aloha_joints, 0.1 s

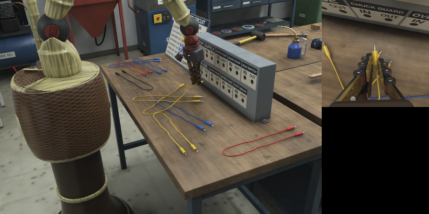R joints 12 24 35 90 19 23 -42, 626 -91 97, 18 9 -98, 22 -97 -5, 11. Torso joints 353. Base. Camera -33 -1325 716, 31 82 -47, 92 -38 -7
[0.212, 0.421, 0.618, 1.565, 0.340, 0.396, -0.731, 0.08, 0.353, 0.000, 0.000, 0.000]

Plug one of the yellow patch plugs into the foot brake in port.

[0.300, 0.437, 0.602, 1.552, 0.278, 0.397, -0.685, 0.00, 0.353, 0.000, 0.000, 0.000]
